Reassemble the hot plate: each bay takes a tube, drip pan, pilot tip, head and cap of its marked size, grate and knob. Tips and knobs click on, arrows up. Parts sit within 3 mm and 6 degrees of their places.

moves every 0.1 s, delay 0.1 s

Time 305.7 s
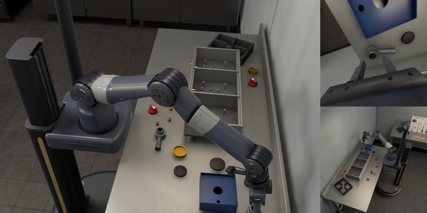C542 R578759413516599497518500598051e504667459

hold
hold
R499507500500501499500
R499514500
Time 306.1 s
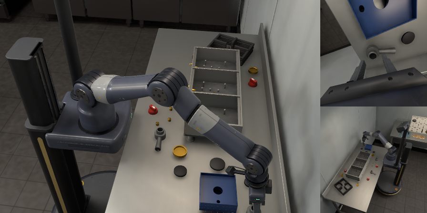C542 R578759413516599497519500598051e504667459

R498517500
R499515499
R498509500
R499501500
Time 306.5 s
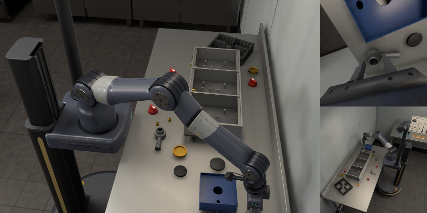C542 R577766412516599497519500598051e506670458

hold
R499499500499500500460
R499499501499500500460
R500499501500500500460
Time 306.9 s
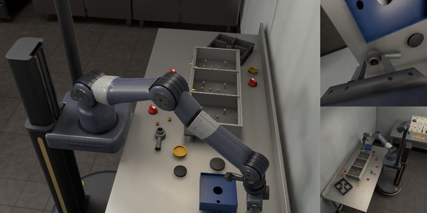C542 R577766412517599496519501598038e505670458

R499499500500500500462
hold
hold
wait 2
R499481504500499500500
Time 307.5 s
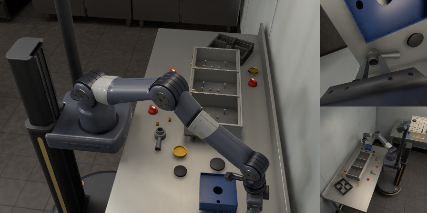C542 R577766412516599496519501598031e505670458

R497463509500496500500
R495455520500490499500
R493459530500486500500
R492458535500483500500
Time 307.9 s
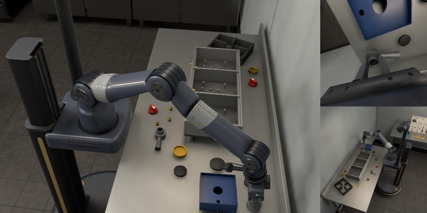C542 R576752418517598498509501600031e501656464

R491461536500482500500
R490464538501481500500
R490469541501479500500
R489474546500477500500
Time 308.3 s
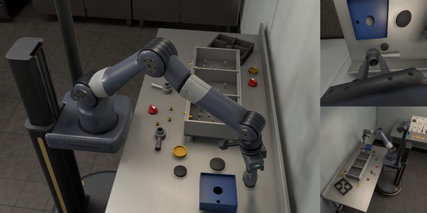C542 R573735435517598503481501598031e494643474

R488480549500475500500
R487487550500475500500
R487492550500475501500
R487496551500474501500
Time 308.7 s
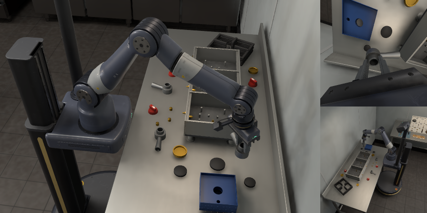C542 R568728456515599508446501584031e488634484

R487499552501473500500
R487501552501473500500
R487503551500474500500
R487506550500475500500
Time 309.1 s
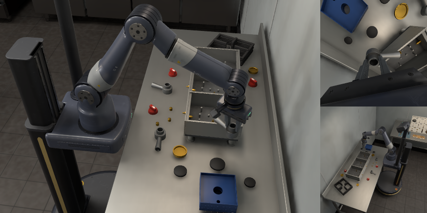C542 R563728479509599513417501555031e485629493

R487510549501474500500
R487513549501474500500
R487517548500475500500
R487521546500476500500
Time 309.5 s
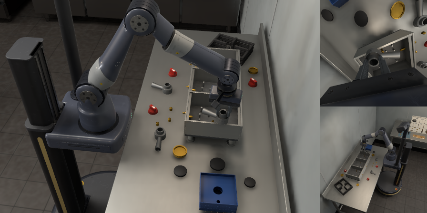C542 R558734501504599516402500519031e486629501

R489524541501478500500
R492527530501484500500
R494528517500491500500
R497517507
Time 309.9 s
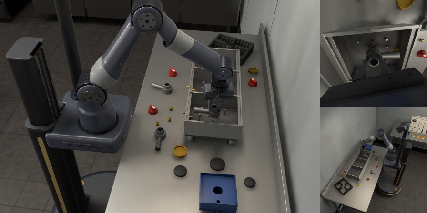C542 R554745517498599516401500490031e491632507

hold
hold
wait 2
R499499499
R499499498
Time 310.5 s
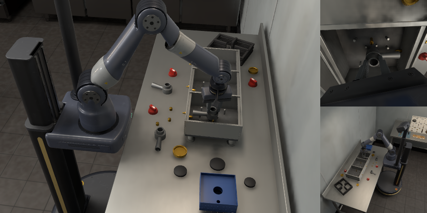C542 R553748518498599516401500489031e492633507

hold
hold
hold
R501506500
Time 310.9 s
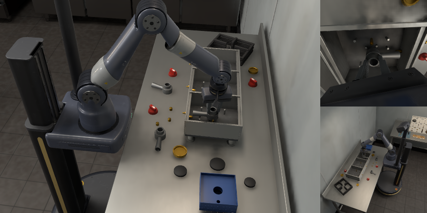C542 R553748518498599516401500489031e492633507

R502512500499500501500
R502514500
R500512499
R499507499
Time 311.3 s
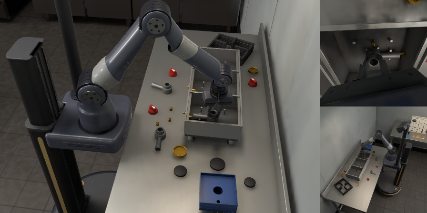C542 R554754518497599515401499489031e496636508

hold
hold
R499501499500500500511
hold
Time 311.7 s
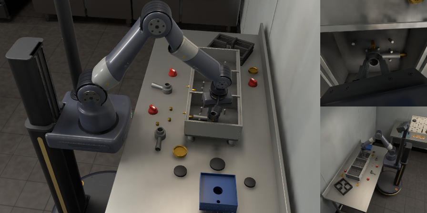C542 R554755518498599515401500489031e496636508

hold
hold
hold
R499499500
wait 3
R499481498
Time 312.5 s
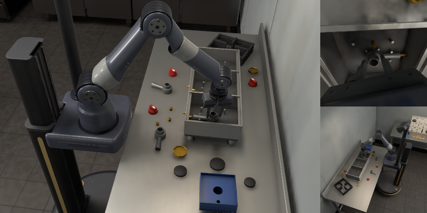C542 R554755518498599515401500489042e496636508

R500465493
R502465479499501500500
R504472464498502500479
R505479455498503500500
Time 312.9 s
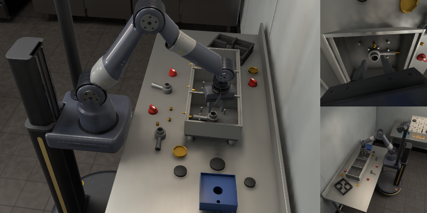C542 R555743512498599514401499490042e491632506

R505486452497503500500
R505490450497504500500
R506492450497504499500
R506495450497503499500
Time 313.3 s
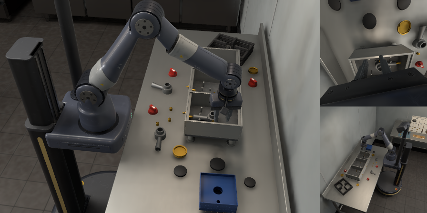C542 R558736488499599510400500496026e489631496

R506497449497503500500
R505500450497504500500
R506503449497504500500
R506507450497503500500
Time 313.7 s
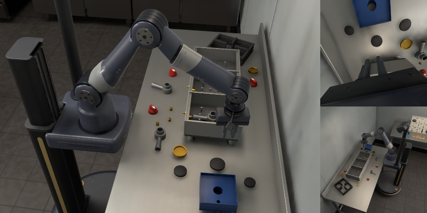C542 R560736468500600507400500501021e491634489

R506511451497503500500
R505516453497503500500
R504520455497503500500
R504525458497503500500
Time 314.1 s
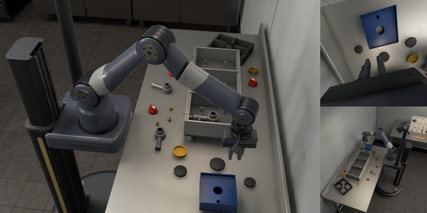C542 R563743444499600503400499506021e497644476

R505528462497503499500
R503531471
R501528483499501500500
R500516493499501500500
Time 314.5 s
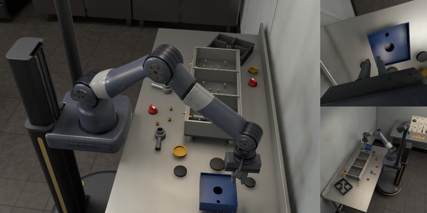C542 R565757431499600500400499509021e502655468

R500504499
hold
hold
hold
hold
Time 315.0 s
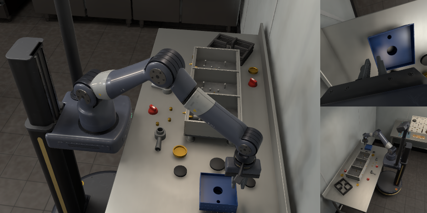C542 R565758431499600500400499509021e502655468

R499499501
hold
R499499501
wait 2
R498507500
R498514500
R498517500
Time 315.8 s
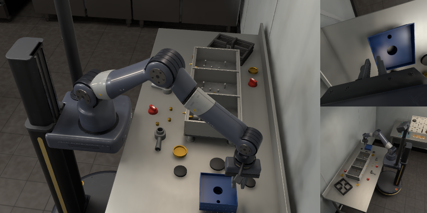C542 R565760431499600500400499509021e503657468

R499514501
R498508501
R499502500
hold
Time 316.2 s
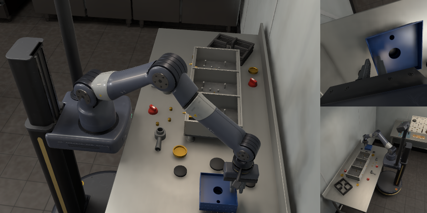C542 R565765431499600500400499509021e504659467

R499499500500500500479
hold
hold
hold
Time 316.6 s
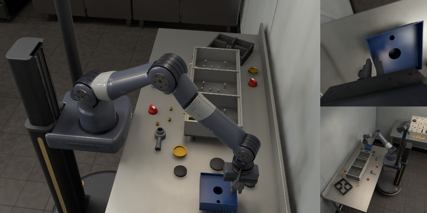C542 R565765431499600500400499509006e504659467

hold
hold
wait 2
R499481505
R500462512
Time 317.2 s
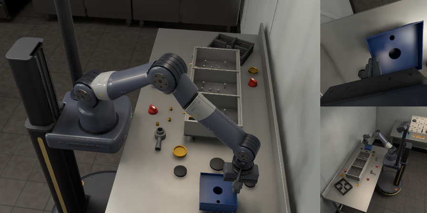C542 R565765431499600500400499509001e504659467

R500456525
R501461537
R501466544500501500500
R501470547
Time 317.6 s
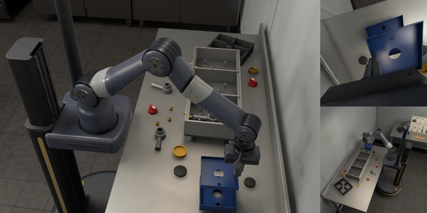C542 R565747444500600499400500510001e498645478

R501475549
R502479551500501501500
R501485553
R501491553501501500500
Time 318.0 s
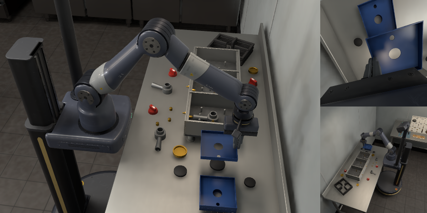C542 R567737466500600499401500511001e495637490

R502496554501501500500
R502498555
R502500554500501500500
R501501554
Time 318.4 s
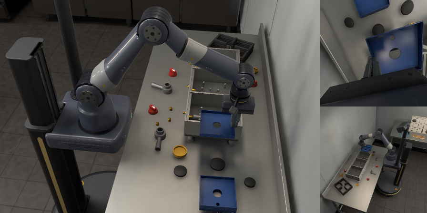C542 R568736490500600499401500513001e495635501

R501506552
R502513548501501500500
R501523535
R500527520
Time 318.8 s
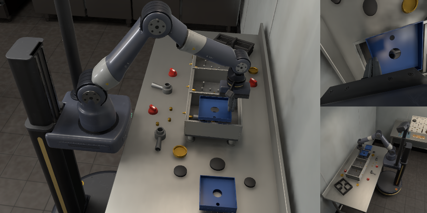C542 R570741512500600499401500514001e498638510

R499517508
R499505502
hold
R499499499500500501500
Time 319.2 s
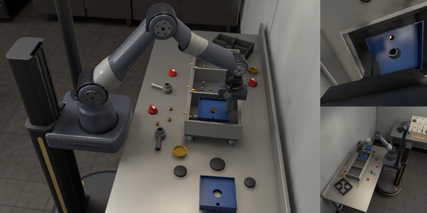C542 R570747516500600499401500514001e500640511

hold
hold
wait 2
R498499499
R498499498
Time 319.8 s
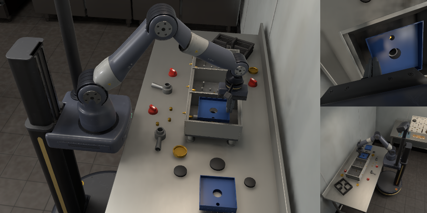C542 R570747516499600499401500514001e500640511

hold
hold
hold
R499504499
R500510499500501500500
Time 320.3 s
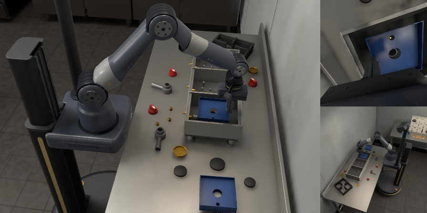C542 R570747516499600499401500514001e500640511

R500512499
R499510500
R498510500
R499509500
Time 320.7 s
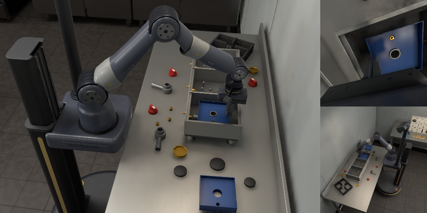C542 R570752516500600499401500515001e502643511

R499505499
hold
hold
hold
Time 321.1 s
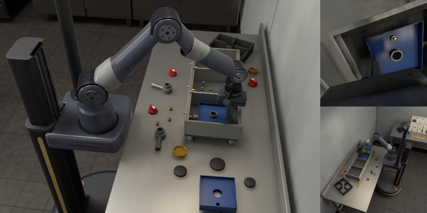C542 R570755516500600499401500515001e503644511

R499500500501500500513
hold
R499500499500500500500
hold
hold
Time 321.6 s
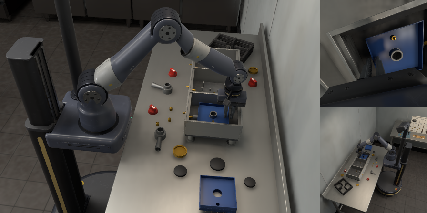C542 R570755516500600500401500515014e503644511

hold
R497481500500499500500
R493463499
R480460497500496500500
R466466495500492500536
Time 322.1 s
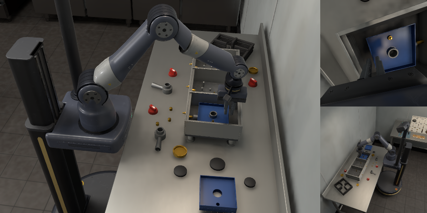C542 R568745515500600500401500513014e496637511

R458472494500491500500
R454478493500490500500
R451484493500489500500
R450489493500489500500
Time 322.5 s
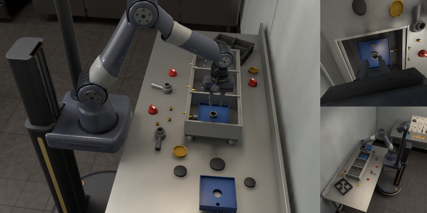C542 R552735513500600499400500501033e483627509

R449495492500489501500
R449500492500489501500
R449507493500489500500
R452514494500489500500
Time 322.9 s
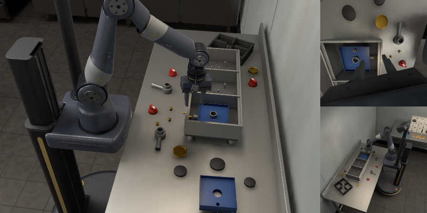C542 R527732510500600500402500482050e461617507

R455522494500489500500
R459528494500491500500
R462533494500492501500
R466536494500492501500
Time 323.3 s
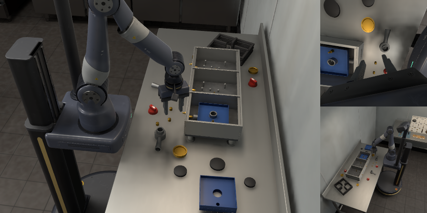C542 R510741508501600500405500468050e457616507

R477535496500495500500
R486531498500497500500
R493519499
R498506499
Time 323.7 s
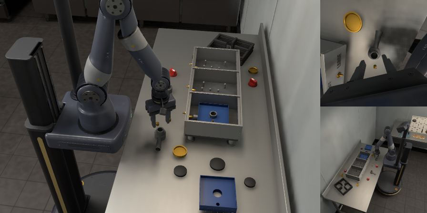C542 R498758507500600500409500460050e469620506

hold
hold
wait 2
R501500500
hold
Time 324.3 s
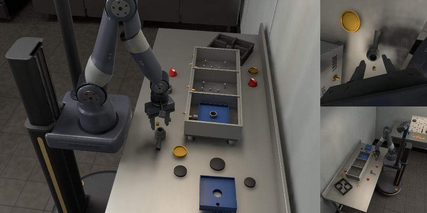C542 R498758506500600500408500460050e469620506

hold
R500500500
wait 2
R499507499
R499515500
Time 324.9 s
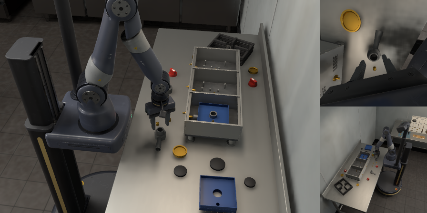C542 R499759507500600500409500460050e471621506

R500518500
R500516500
R500509499
hold
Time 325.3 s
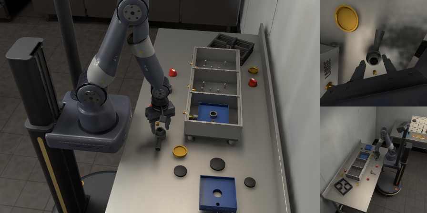C542 R498766507499600500409500460050e480625507

hold
R499500500500500500460
R499500500500500500460
R500500500500500500460
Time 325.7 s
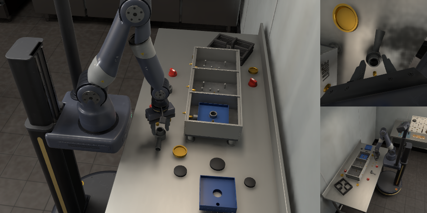C542 R498766507500600500408500460045e480625507

R500500499500500500464
hold
hold
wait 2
R502481502500502500500
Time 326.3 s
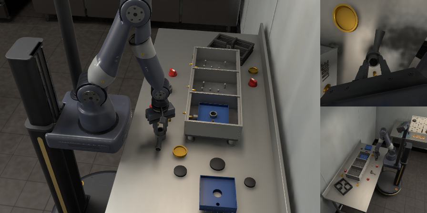C542 R498766507500600500408500460031e480625507

R506461506500505500500
R514453513500511499500
R521456520500516500500
R526457524500519500500
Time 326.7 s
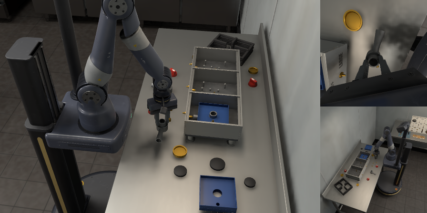C542 R503751511500600500404500471031e460617508

R527461524500520500500
R530465526500522500500
R533470529501524500500
R537477533501527500500
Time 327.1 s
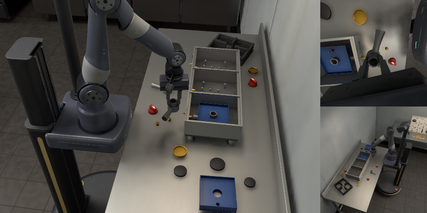C542 R514736520500600499400500499031e456616510

R538484534500528500500
R539491535500529500500
R539495536500530499500
R539498535501530499500
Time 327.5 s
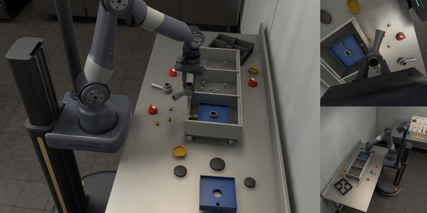C542 R533728538499600499411500546031e469621518

R540500536501530499500
R540505536500530500500
R538512534500529500500
R533524528501525499500
